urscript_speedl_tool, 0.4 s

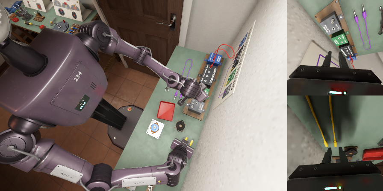R 120 856 49, 36 81 45, -85 8 53, 23. L 210 697 291, 46 85 27, -50 0 87, 23. Base. Camera 1759, -14 91 38, 99 16 0

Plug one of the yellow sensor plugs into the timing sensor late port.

speedl(in_tool([0.027, 0.004, 0.053, 0.00, 0.00, 0.00]), a=5) # right
rq_move(201) # right
speedl(in_tool([0.000, 0.000, 0.000, 0.00, 0.00, 0.00]), a=5) # left
rq_move(201) # left
set_base([0.000, 0.000, 0.000])
